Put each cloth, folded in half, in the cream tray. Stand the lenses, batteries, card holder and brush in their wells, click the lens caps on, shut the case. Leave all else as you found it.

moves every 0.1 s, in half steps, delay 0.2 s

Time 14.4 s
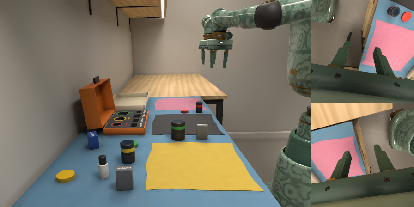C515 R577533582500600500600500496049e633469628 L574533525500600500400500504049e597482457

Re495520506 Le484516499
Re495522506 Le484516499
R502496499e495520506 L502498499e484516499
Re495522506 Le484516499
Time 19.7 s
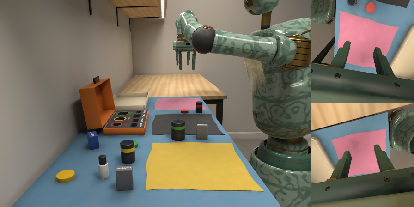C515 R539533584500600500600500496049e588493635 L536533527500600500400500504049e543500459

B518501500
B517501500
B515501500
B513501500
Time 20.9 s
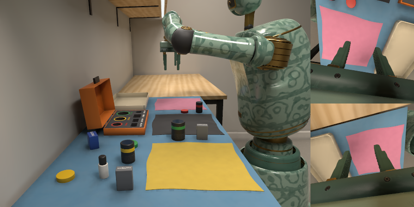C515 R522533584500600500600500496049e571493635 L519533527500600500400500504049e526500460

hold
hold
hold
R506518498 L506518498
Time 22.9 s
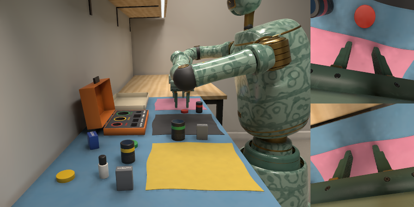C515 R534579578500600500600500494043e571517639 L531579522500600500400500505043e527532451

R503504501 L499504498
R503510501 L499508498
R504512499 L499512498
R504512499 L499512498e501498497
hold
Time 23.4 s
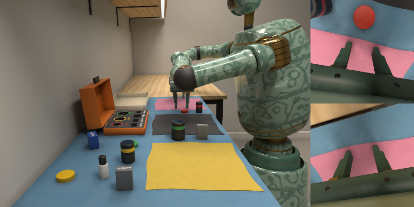C515 R534580578500600500600500494043e572518640 L530580522500600500400500505043e527533451

R502506499500500500497 L499506498500500500497
R502506499500500500490 L499506498500500500496
R500506500500500500505 L499506498501500502509
R498506501500500500509 L497506499
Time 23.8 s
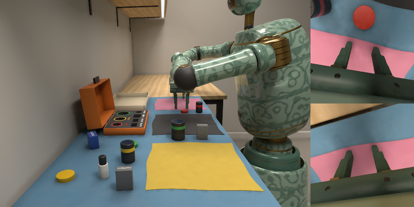C515 R535581578500600500600500494033e572518639 L531581522501600500400501505040e527532451

hold
L497506499498502501500
R500506500500500500497
hold
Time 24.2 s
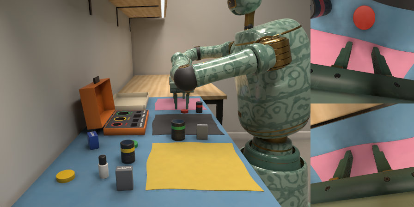C515 R534581578500600500600500494043e572518639 L530581522501600500400501505042e527532451

R498506501501500502497 L499506498499500503496
hold
R498506501500500500495 L497506499501500502495
hold
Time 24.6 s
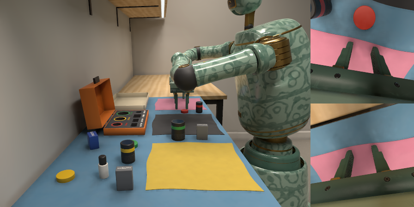C515 R535581578500600500600500494039e572518639 L531581522501600500400501505039e527532451

R497506499499500503495 L496506501499500503495
hold
R497506499500500500495 L496506501499500503494
R497506499
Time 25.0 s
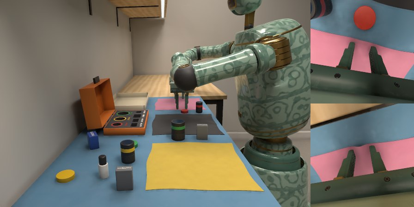C515 R535581578500600500600500494031e572518639 L531581522501600500400501505032e527532451

R496506501500500500495 L496506501501500502495
hold
R498506501499500503495 L496506501501500502495
hold
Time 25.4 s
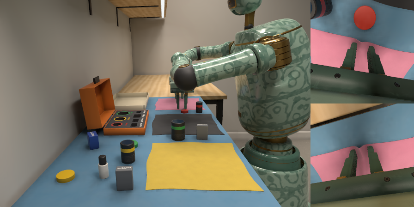C515 R534581578501600500600499494023e571518639 L531581522501600500400501505023e527532451

R500506500500500500494 L496506501499500503494
hold
R498506501500500500495 L497506499500500500494
hold
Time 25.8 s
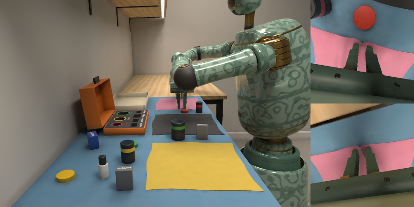C515 R535581578500600500600500494015e572519640 L531581522500600500400500505016e527532451

R498506501500500500494 L497506499501500502493
R498506501500500500494 L497506499499500503493
hold
hold
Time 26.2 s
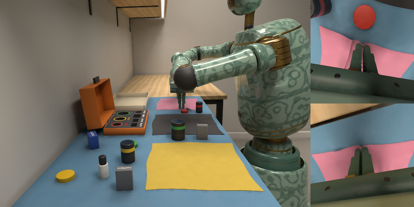C515 R534581578500600499600500494003e572519640 L531581522500600500400500505005e527532451

L496506498500500500500
hold
hold
hold
hold
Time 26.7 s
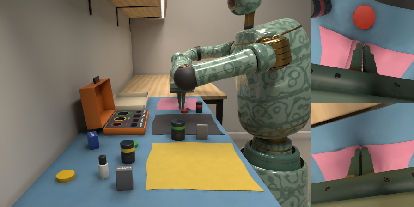C515 R534581578500600499600500494003e572519640 L530581522500600500400500505004e527532451

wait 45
R498502501 L499502498
R498496501 L499496498
R498486501 L499488498
R501478502 L499478498
R503474501 L501474497
R503472501 L502472499498500501495
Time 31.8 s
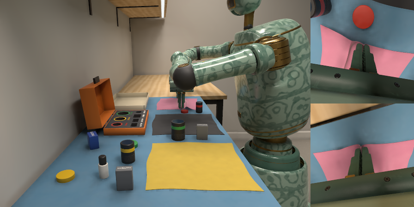C515 R534579578500600499600500494003e572518640 L530579522500600500400500505003e526531451

R501470502 L502470499
R501468502 L502468499
R500464500 L499466498
R500462500 L499464498
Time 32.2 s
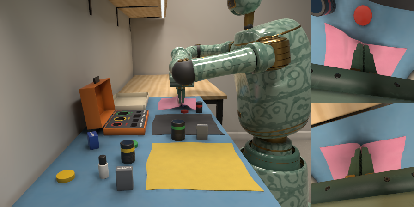C515 R534573578500600499600500494003e572515640 L530573522500600500400500505002e526527451

R498460501 L499462498
R498458501 L499458498
R496456501 L499456498
R496454501 L497454499
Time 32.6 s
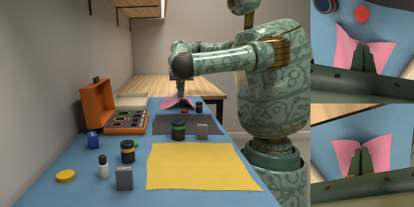C515 R534565578500600499600500494003e572511640 L530565522500600500400500506002e525522452

R496450501 L497450499e498472504
R496448501 L499448498
R496446501 L496446498
R496444501 L496446498
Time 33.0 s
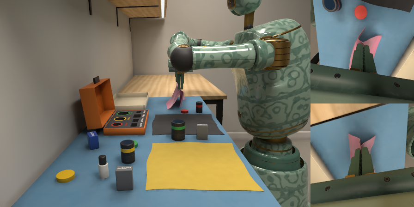C515 R533554578500600499600500494003e572507639 L529554522500600500400500506002e524515452

R496454501 L499456498
R498468501 L499470498
R500484500 L499484498
hold
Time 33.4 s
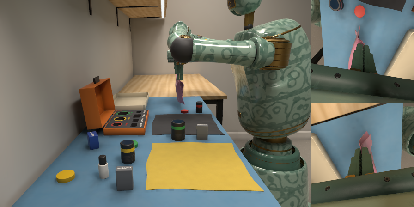C515 R531544578500600499600500494003e571501638 L528544522500600501400500506002e525508453

hold
hold
hold
hold
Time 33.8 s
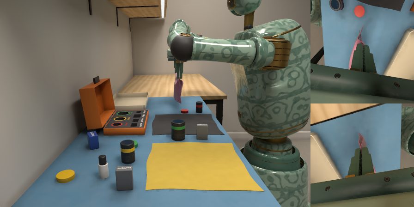C515 R531543578500600499600500494003e571500638 L528543522500600500400500506002e525506453

hold
hold
hold
hold
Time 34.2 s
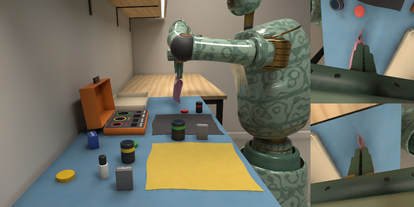C515 R531543578500600499600500494003e571500638 L528543522500600500400500506002e525506453

hold
hold
hold
hold
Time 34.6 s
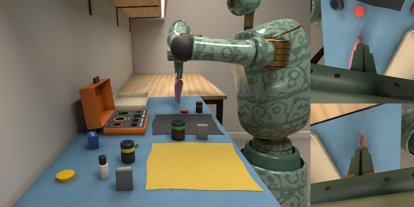C515 R531543578500600499600500494003e571500638 L528543522500600500400500506002e525506453

hold
hold
hold
hold
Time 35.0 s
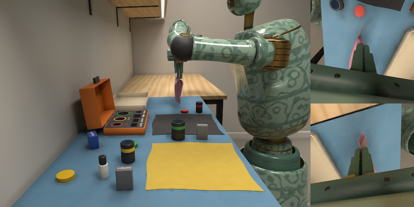C515 R531543578500600499600500494003e571500638 L528543522500600500400500506002e525506453

hold
hold
hold
hold
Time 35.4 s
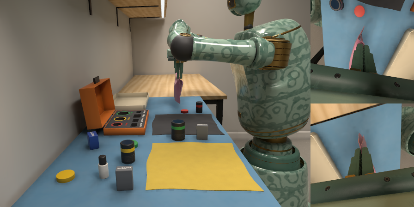C515 R531543578500600499600500494003e571500638 L528543522500600500400500506002e525506453

hold
hold
hold
hold
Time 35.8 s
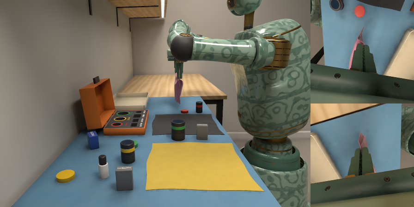C515 R531543578500600499600500494003e571500638 L528543522500600500400500506002e525506453

R497498502 L497500499
R482496503502500503500 L484496501499500503500
R465492502503498508500 L467492501500498507500
R446488503501498512500 L448488502498498511500
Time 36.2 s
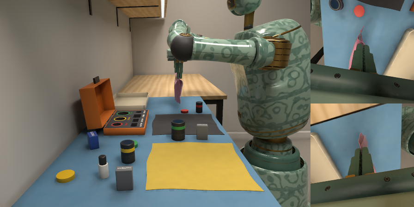C515 R531543578500600499600500494003e571500638 L527543522500600500400500506002e525506453

R433486505500500514500 L435486501500500514500
R427486507501500516500 L429486503501500516500e502486503
R425488504501498516500 L428488501501498516500e502490506
R426490502501498516500 L429490503500498517500e501490509
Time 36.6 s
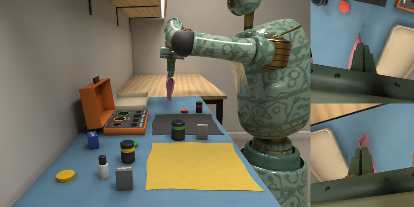C515 R519540579492600500600508495003e568499635 L516540523492600501400492505002e525502453

R430492505501500516500 L429492503500500517500
R429492506501500516500 L429494503500500517500
R430494505501500516500 L432494503501500516500
R430498505503500518500 L432494503500500517500
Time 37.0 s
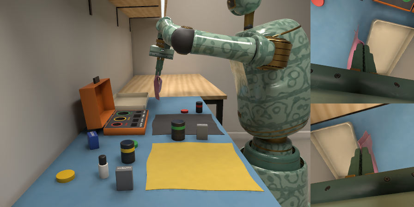C515 R503538579481598500598519495003e563498631 L501539524481598501402481504002e526500455

R429498503503500518500 L431498502501500519500
R427500504501500519500 L428500501501500519500
R428502501501500519500 L426502502501500519500
R427504504501500519500 L427502504501500519500
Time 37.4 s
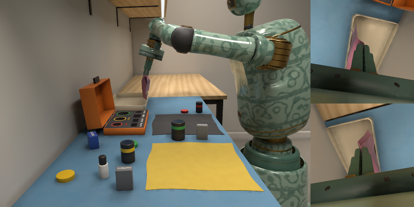C515 R488538580470595501595530496003e559498627 L486538524470595501405470504002e526499457

R427504504502500520500 L428504501501500519500
R429506503502500520500 L429506503501500519500
R432506503501500519500 L432506503499500520500
R436508503501500519500 L436506503499500520500e503502515
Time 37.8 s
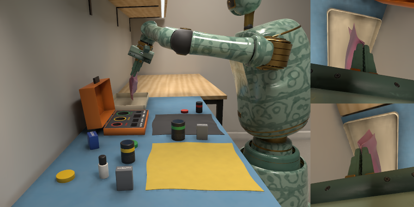C515 R472539581458591502591542496003e554501622 L470539525459591502409459503002e526501461

R441506502501500519500 L441506502501500519500e504500512
R448508502501500519500 L447506500501502519500e501504509
R452508501501500519500 L452508501501502519500e500510507
R460510501500500514500 L460510501500500514500e501506512
